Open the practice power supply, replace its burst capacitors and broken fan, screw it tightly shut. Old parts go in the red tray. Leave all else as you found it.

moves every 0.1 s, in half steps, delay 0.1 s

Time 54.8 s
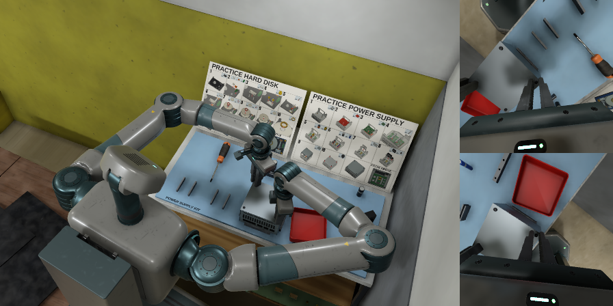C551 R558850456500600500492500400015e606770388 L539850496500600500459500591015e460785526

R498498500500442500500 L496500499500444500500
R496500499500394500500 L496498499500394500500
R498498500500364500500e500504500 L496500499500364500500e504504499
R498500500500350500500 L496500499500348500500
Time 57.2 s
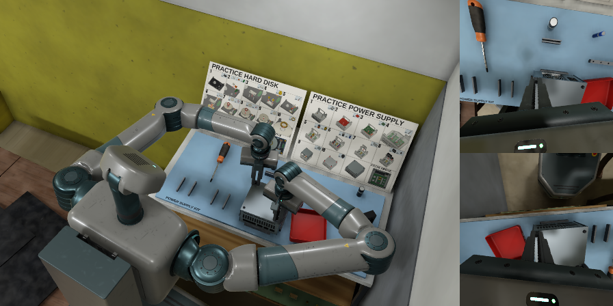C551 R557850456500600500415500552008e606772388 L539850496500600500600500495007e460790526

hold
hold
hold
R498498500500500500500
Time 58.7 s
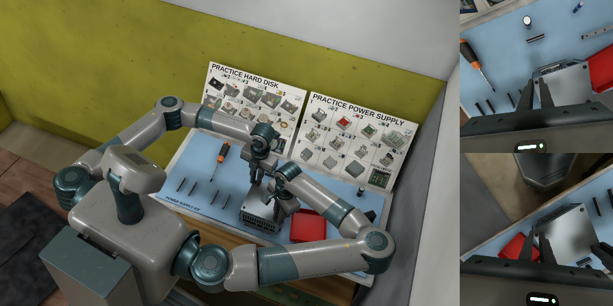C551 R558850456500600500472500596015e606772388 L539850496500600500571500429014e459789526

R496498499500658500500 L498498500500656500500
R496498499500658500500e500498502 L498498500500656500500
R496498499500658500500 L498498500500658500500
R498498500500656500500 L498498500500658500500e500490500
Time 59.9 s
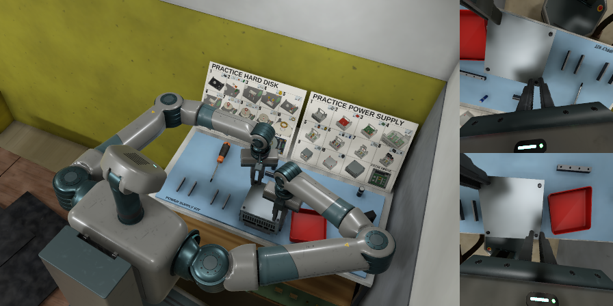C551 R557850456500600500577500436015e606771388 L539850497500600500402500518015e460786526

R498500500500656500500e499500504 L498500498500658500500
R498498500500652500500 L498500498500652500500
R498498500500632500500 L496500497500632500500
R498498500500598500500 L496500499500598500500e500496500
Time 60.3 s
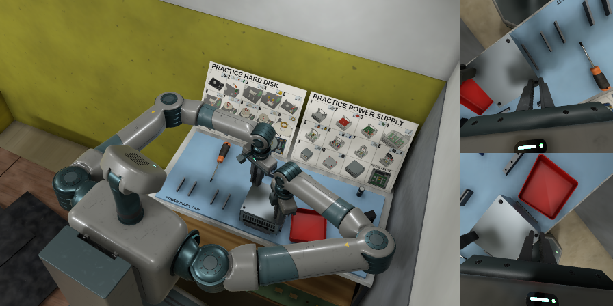C551 R558850456500600500507500400015e606771388 L539850497500600500446500584015e460785526

R498498500500540500500e500494500 L496500499500540500500
R498498500500480500485 L496500499500480500485
R498498500500422500500 L496500499500422500500
R498498500500382500500 L496500499500382500500
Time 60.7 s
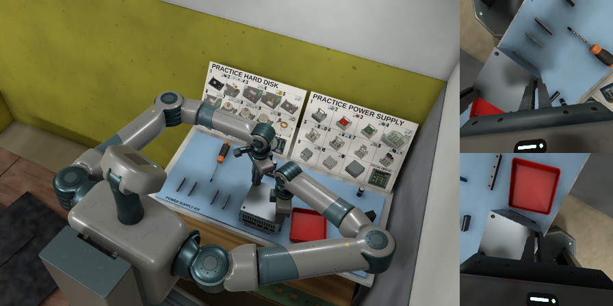C551 R558850456500600500501500400008e606771388 L539850496500600500451500587008e460785526

R498498500500358500500e499506504 L496500499500358500500
R498498500500348500500 L496500499500346500500
R498498500500344500500e500500502 L496500499500342500500e500504498
R498498500500342500500 L496500499500342500500
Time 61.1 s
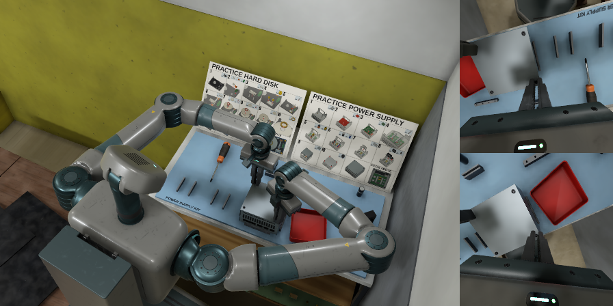C551 R558850456500600500571500430008e606771388 L539850497500600500404500527008e459786526

R498498498500342500500 L496500499500342500500
R498498498500342498500e500502502 L498500500500342500500
R498498498500342498500 L498500500500342500500
R498498498500342500500 L498500500500342500500e502502498
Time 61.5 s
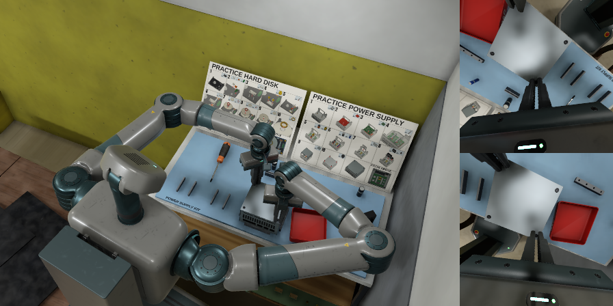C551 R557850456500600500600500507008e606771388 L539850497500600500416500446008e459787526

R498498498500342500500e500500502 L498500500500340500500
R498498498500344500500 L498500500500340500500
R500498498500344500500 L498500500500340500500
R500498498500342500500e500502502 L498500500500342500500
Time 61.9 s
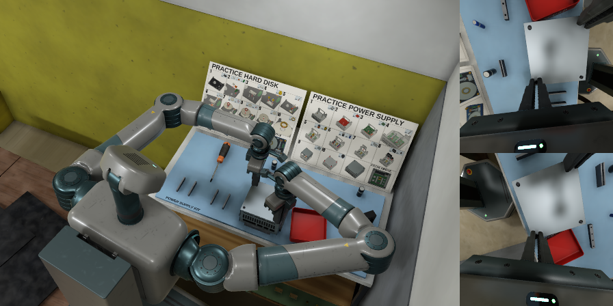C551 R557850456500600500561500579008e606772388 L539850496500600500485500401008e460786526

R500498498500342498500 L498500500500342500500
R500498498500342498500 L498500500500342500500
R500498500500342498500e499500504 L498500500500342500500
R500498500500342498500 L498500502500342500500
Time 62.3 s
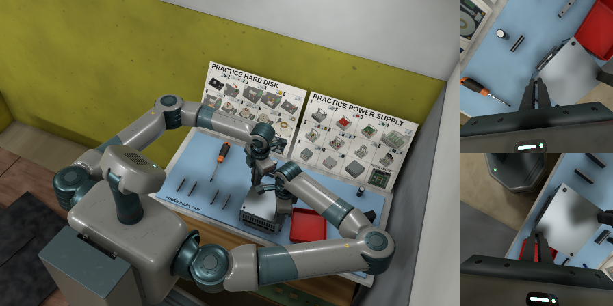C551 R557850456500600500480500598008e606772388 L539850496500600500564500424008e460788526

R500498500500350498500 L498500502500350500500e502508498
R500498500500372500500 L498500502500370500500
R500500500500408500500 L498500502500408500500
R500500500500466500500 L498500502500466500500
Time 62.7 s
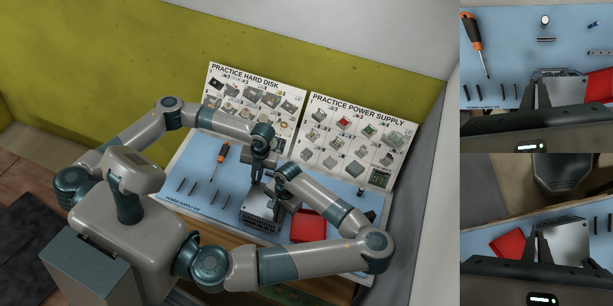C551 R557850456500600500420500560008e606772388 L539850496500600500599500485008e460789526

R500500500500526498510e500494502 L498500502502526500510
R500500500500584498507 L498500502502582500507
R500500500500624498500 L498498500500622500500
R498498500500646500500 L498498498500644500500
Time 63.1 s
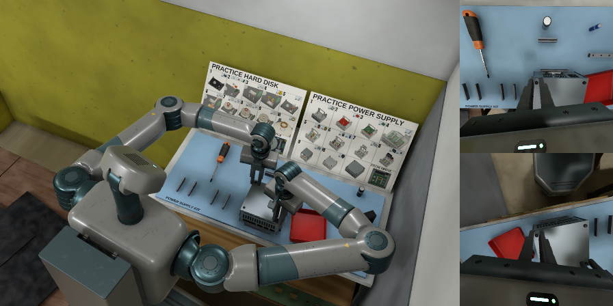C551 R558850456500600500440500580015e606772388 L539850497500600500592500460015e460789526

R498498500502654500500e500500500 L496498497500654500500e504490501
R498498500500656500500 L498498498500656500500
R498498500500656498500 L496498499500658500500
R496498499500658500500e500496502 L496498499500658500500
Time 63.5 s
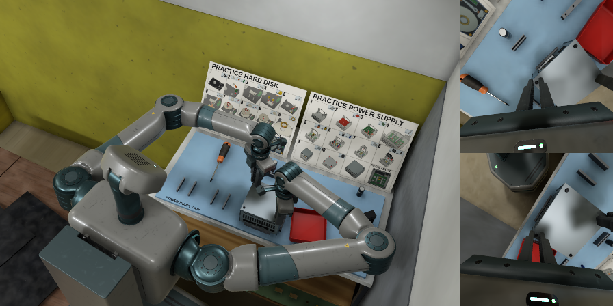C551 R558850456500600500518500598015e606772388 L539850496500600500532500405015e460788526

R496498499500658500500 L496498499500658500500
R496498499500658500500 L498498500500658500500e502494498
R496498497500658500500 L498498500500658500500
R498498500500658500500 L498498500500658500500
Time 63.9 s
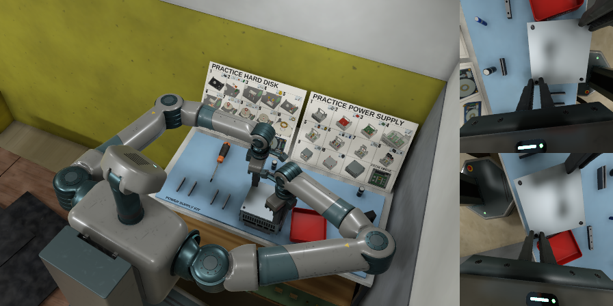C551 R558850456500600500586500551015e606771388 L539850497500600500450500414015e460787526

R498498500500656500500 L498500500500658500500e502496498
R498498500500656500500 L498498498500656500500
R498498500500656500500e500498502 L496500497500656500500
R496498499500658500500 L496500497500658500500
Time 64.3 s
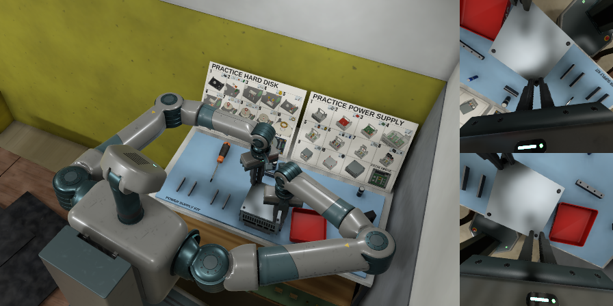C551 R558850456500600500595500470014e606772388 L539850497500600500402500480015e460786526

R496498499500658500500 L496500497500658500500e500494500
R496498499500658500500e500494502 L496500499498658500500
R498498500500658500500 L496500499498658500500
R498498500500648500500 L496500499500648500500
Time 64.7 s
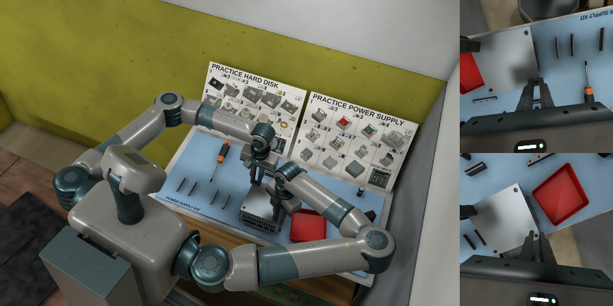C551 R558850456500600500540500409015e606771388 L539850497500600500420500560015e459785526

R498498500500626500500 L496500499500628500500
R498498500500596500500 L498500498500596500500
R498498500500558500500 L498500500500558500500
hold
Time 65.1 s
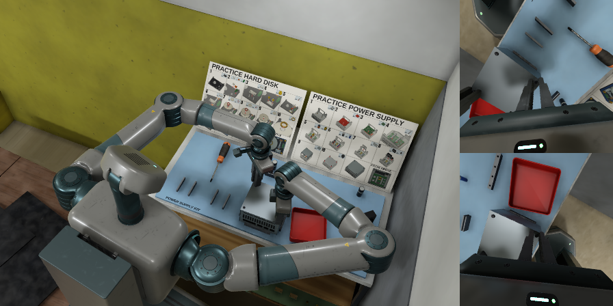C551 R558850456500600500483500402015e606771388 L539850496500600500467500595015e459785526

L496500499500510500500
hold
hold
hold
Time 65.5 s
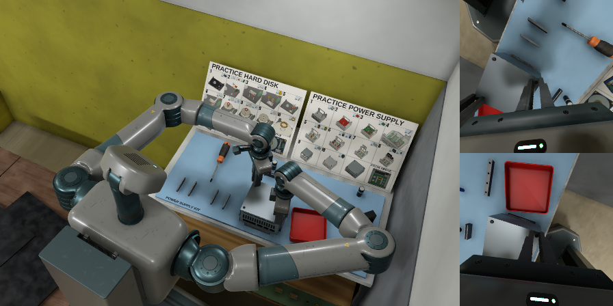C551 R558850456500600500478500402015e606771388 L539850496500600500472500596015e459785526

R496498497500478500485 L496500499500476500485
R496498497500450500500e500498502 L496500499500448500500e504498501
R498498500500410500500 L498500500500410500500
R498498500500378500500 L498498500500378500500
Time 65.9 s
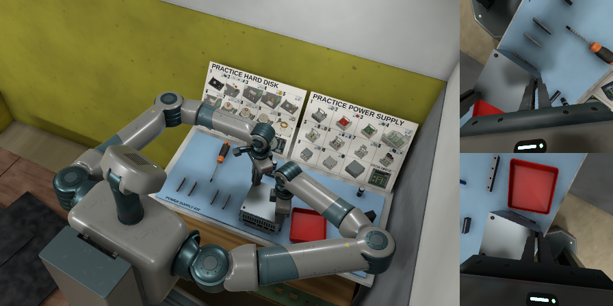C551 R558850456500600500499500400008e606771388 L539850496500600500453500588008e459785526

R496498499500358500500e499500504 L498500500500356500500
R496498499500348500500 L498500500500346500500
R496498499500344500500 L498500500500344500500e502502498
R498498498500344500500e500502500 L498498500500342500500
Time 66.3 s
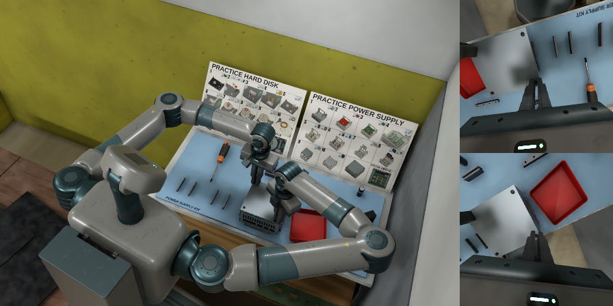C551 R558850456500600500570500428008e606771388 L539850496500600500404500529008e459785526

R498498498500342500500 L498498500500342500500
R498498498500342500500 L498500500500340500500
R498498498500342500500e500500502 L498500500500342500500
R498498498500344500500 L498500500500342500500
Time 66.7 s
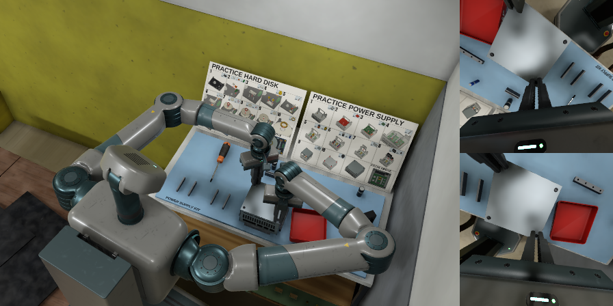C551 R557850456500600500600500505008e606772388 L539850496500600500415500447008e459786526

R498498498500344498500 L498500500500342500500
R498498498500342498500 L498500500500342500500
R500498498500342498500e500500502 L498500500500342500500e502506498
R500498498500342498500 L498500500500342500500
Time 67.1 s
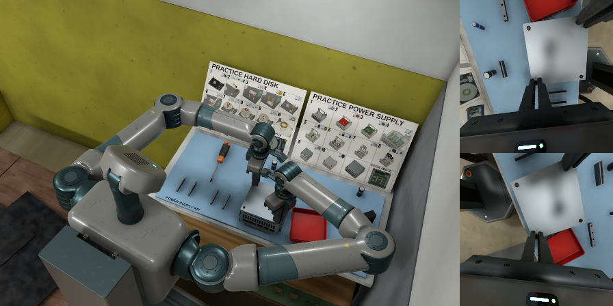C551 R557850456500600500562500578008e606772388 L539850496500600500483500401008e459787526

R500498498500342498500 L498500500500342500500
R500498498500342498500e500500502 L498500500500344500500
R500498498500344498500 L498500500500344500500
R500498500500344498500 L498500500500344500500
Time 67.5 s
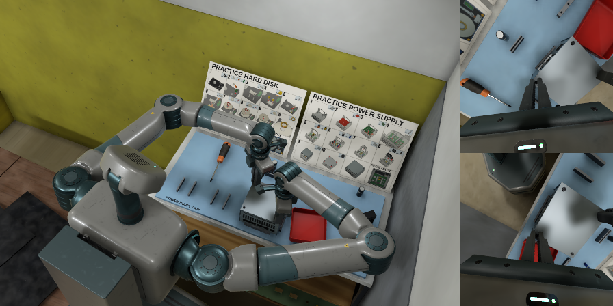C551 R557850456500600500482500598008e606772388 L539850496500600500563500422008e459788526

R500498500500348498500 L498500500500348500500e505508497
R500498500500368500500 L498500500500368500500
R500500500500402500500 L498500500500402500500
R500500500500462500500e500496500 L498500500500460500500
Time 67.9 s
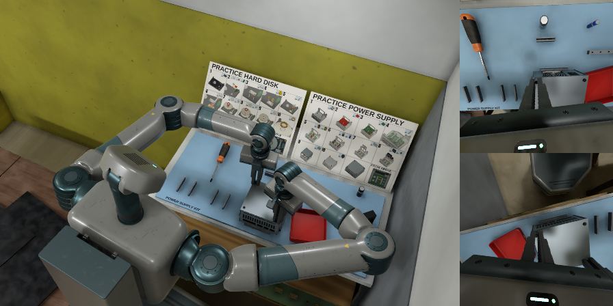C551 R557850456500600500421500561008e606773388 L539850496500600500599500485008e460789526

R500500500500520498510 L498500500500520500510
R500500500500578498507 L498500500500578500507
R498498500500618498500 L498498500500620500500
R498498500500644500500e500500502 L496498499500642500500e498492502
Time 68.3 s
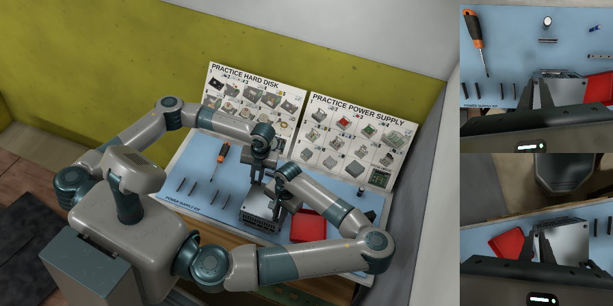C551 R558850456500600500438500578015e606772388 L539850497500600500592500461014e460789526

R498498500500654500500 L496498499500654500500
R498498500500656500500 L496498499500656500500
R498498500500658500500e500496500 L498498500500658500500
R498498500500658500500 L498498500500658500500
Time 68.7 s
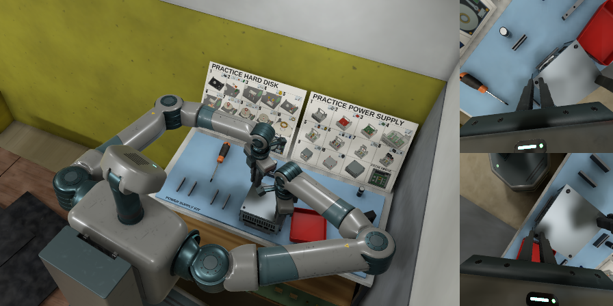C551 R558850456500600500516500599015e606772388 L539850497500600500534500406015e459788526

R498498500500658500500 L498498500500658500500e500490500
R496498499500658500500 L498498500500658500500
R496498499500658500500e499500504 L498498498500656500500
R496498499500658500500 L498498498500656500500
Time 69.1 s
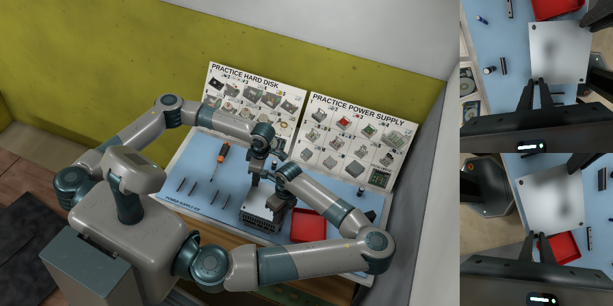C551 R558850456500600500585500553015e606772387 L539850497500600500452500412015e460787526

R498498500500656500500 L498498498500658498500
R498500500500656500500e500496502 L496500499500658498500
R498498500500656500500 L496500499500658500500
R496498499500658500500 L496500499500658500500e502496498
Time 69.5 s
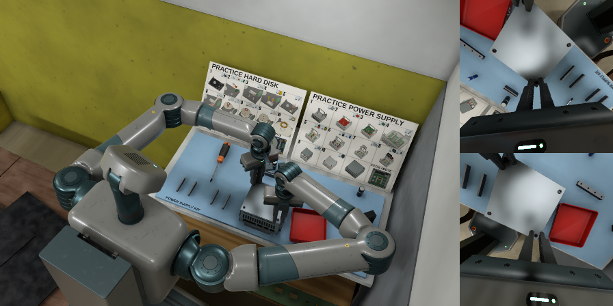C551 R558850456500600500596500472015e606771388 L539850496500600500402500478014e459786526

R496498497500658500500 L498498500500658500500
R498498498500658500500 L498500498500658500500
R498498498500658500500e500500502 L496500497500658500500
R498498500500650500500 L496500497500650500500
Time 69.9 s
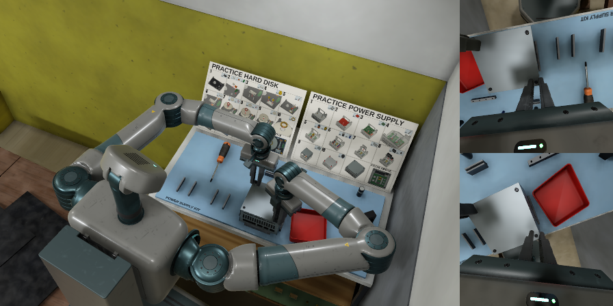C551 R558850456500600500542500409015e606771388 L539850497500600500419500559015e460785526

R496498499500630500500 L496500499500628500500e500494500
R496498499500592500500 L496500499500592500500
R498498500500534500500 L496500501500534500500
R498498500500474500485 L496500499500474500485
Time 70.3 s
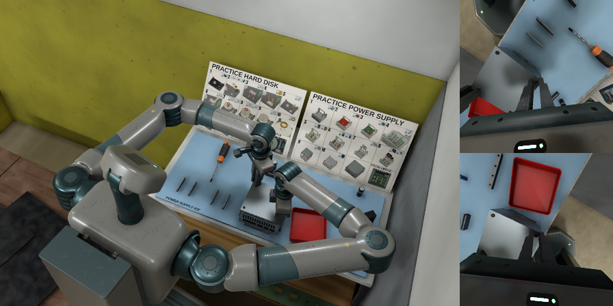C551 R558850456500600500487500401015e606771388 L539850496500600500463500593015e460784526

R498498500500416500500e500498502 L496500499500416500500
R496498499500378500500 L496500499500378500500
R496498499500356500500 L496500499500356500500
R496498499500348500500e500502502 L496500499500346500500
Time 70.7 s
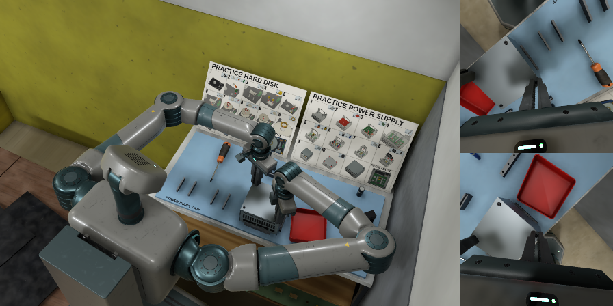C551 R558850456500600500539500408008e606771388 L539850496500600500422500562008e459785526

R496498499500344500500 L496500499500342500500e502504498
R498498498500342500500 L496498499500342500500
R498498498500342500500 L498500500500342500500
R498498498500342500500e500502502 L498500500500342500500
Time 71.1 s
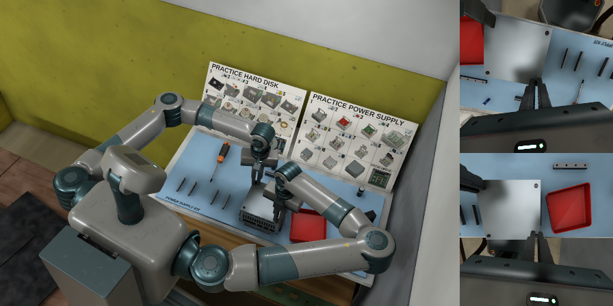C551 R558850456500600500595501468008e606771388 L539850496500600500401500483008e459785526

R498498498500342498500 L498500500500342500500
R498498498500342498500 L498500500500342500500
R498498498500342498500e499502504 L498500500500342500500
R498498498500344498500 L498500500500340500500e502506498
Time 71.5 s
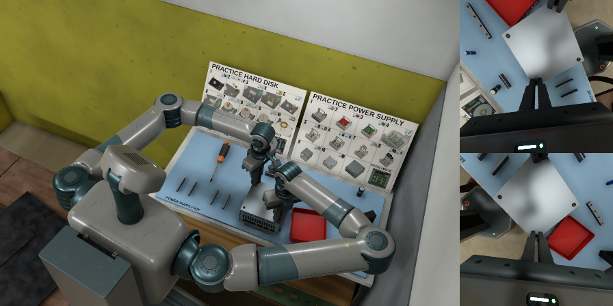C551 R557850456500600500587500550008e606772388 L539850496500600500447500415008e460787526

R500498498500344498500 L498500500500340500500
R500498498500344498500e497500506 L498500500500342500500
R500498498500342498500 L498500500500342500500
R500498498500342498500 L498500500500342500500
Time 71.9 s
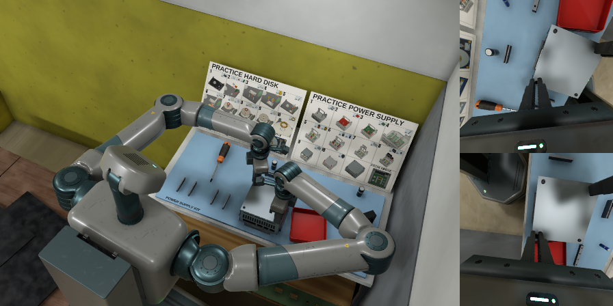C551 R557850456500600500521500598008e606772388 L539850496500600500529500404008e460787526

R500498498500342498500e500502502 L498500500500342500500e502508498
R500498500500342498500 L498500500500342500500
R500498500500352498500 L498500502500350500500
R500498500500374500500 L498500502500372500500
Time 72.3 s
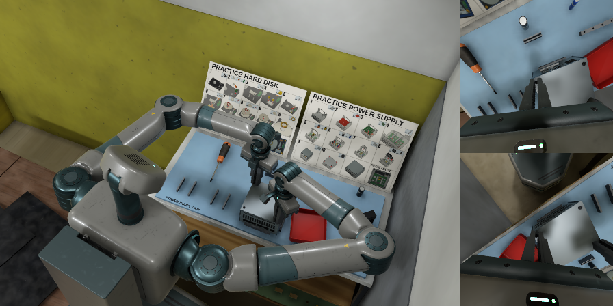C551 R557850456500600500441500581008e606772388 L539850496500600500591500458008e460789526

R500498500500404500500e500498502 L498500502500404500500
R500498500500442500500 L498500502500442500500
hold
hold
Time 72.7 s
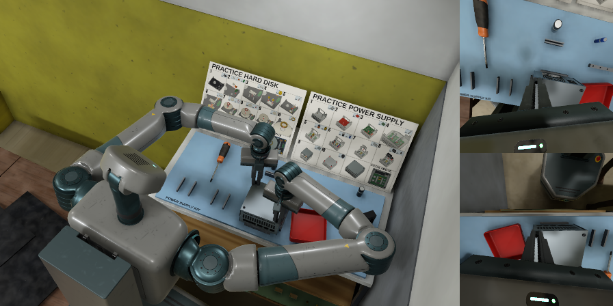C551 R557850456499600500413500549008e606772388 L539850496500600500600500498008e460790526

hold
hold
hold
L498498500
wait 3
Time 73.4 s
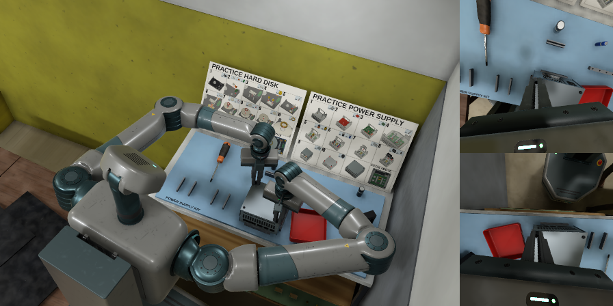C551 R557850456499600500412500548008e606772388 L539850496500600499600500500008e460790526

R500500502500524498510 L498498502502524500510
R500500502500552498507 L498500502502550500507
R500500502500592498500 L498500500500590500500
R498498500500622500500e500498500 L496498499500620500500
R498498500500642500500 L496498497500642500500
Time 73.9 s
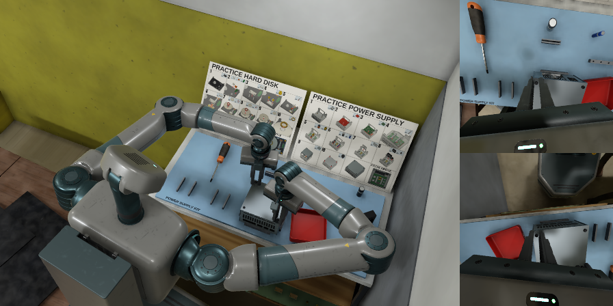C551 R558850456500600500430500571015e606772388 L539850497500600500596500471015e460789526

R498498500500652500500 L496498497500652500500e500490500
R498498500500656500500 L498498498500656500500
R498498500500658500500 L498498500500658500500
R496498497500658498500 L498498500500658500500
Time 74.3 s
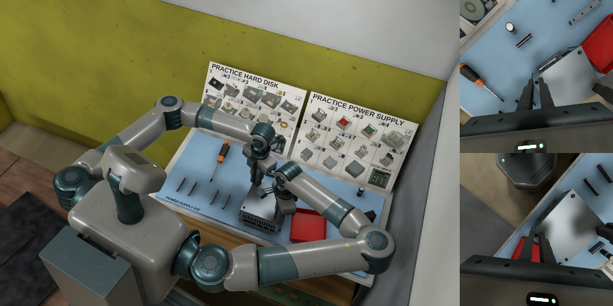C551 R558850456500600500503500600015e606772388 L539850496500600500546500411015e460788526

R496498499500658498500e499498504 L498498500500658500500e500492498
R496498499500658500500 L498498500500658500500
R498498500500658500500 L496498499500658498500
R498498500500658500500e500498502 L496498499500658500500
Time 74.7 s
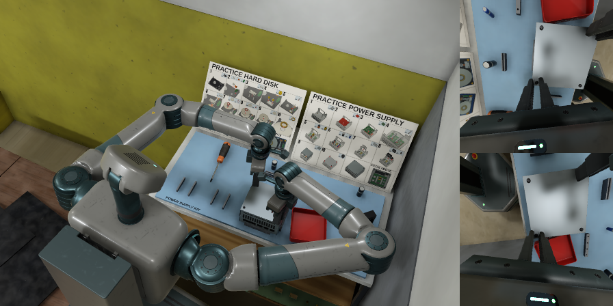C551 R558850456500600500577500563015e606772388 L539850497500600500463500407015e460787526

R498498500500658500500 L496498499500658500500e500494500
R496498499500656500500 L498498500500658500500
R496498499500656500500 L498500500500656500500
R498498498500656500500e500498502 L498500500500656500500e502494500
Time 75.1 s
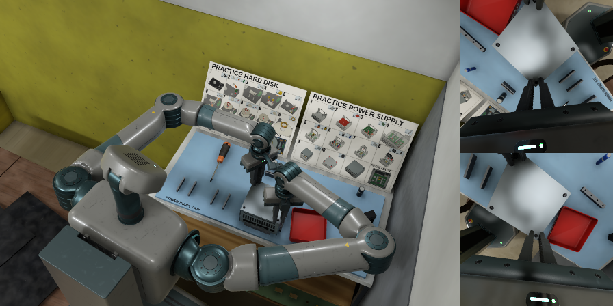C551 R558850456500600500599500484015e606771388 L539850497500600500406500466015e460786526

R498498500500658500500 L496500497500658500500
R498498500500658500500 L496500497500658500500
R496498499500658500500e499500504 L496500497500658500500
R496500499500652500500 L496500497500652500500
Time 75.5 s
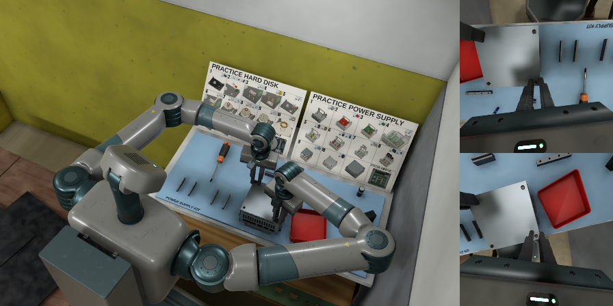C551 R558850456500600500554500416015e606771388 L539850497500600500412500548015e460785526

R498498500500632500500 L496500499500632500500
R498498498500598500500 L496500499500598500500
R498498498500540500500 L496500499500540500500e500498500
R498498500500480500485e500500502 L496500499500480500485
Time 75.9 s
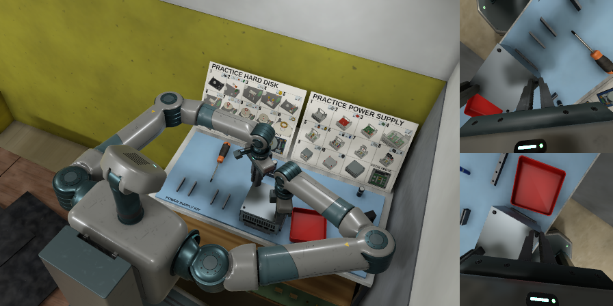C551 R558850456500600500489500401015e606771388 L539850496500600500461500592015e459785526

R498498500500422500500 L496500499500422500500
R498498500500382500500e500496502 L496500499500380500500
R496498499500358500500 L496500499500356500500
R496498499500346500500 L496500499500346500500
